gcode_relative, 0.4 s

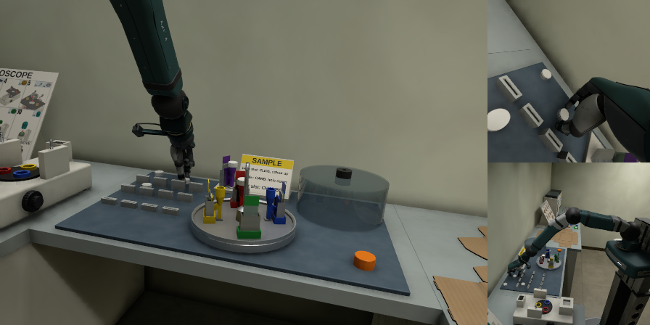R 711 -227 24, -2 -12 -99, 98 -19 0, 18, tips 15 23 124, 15 70 125, 6 43 75. Base. Camera -186 -270 313, 96 -12 -26, -10 -99 7

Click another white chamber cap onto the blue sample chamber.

G91 G1 X-0.1 Y-0.5 Z-0.3 A0.0 B0.0 C0.0 S12.1
M100 (thumb) 0.2 5.0 0.0
M100 (index) 0.1 -4.2 0.0
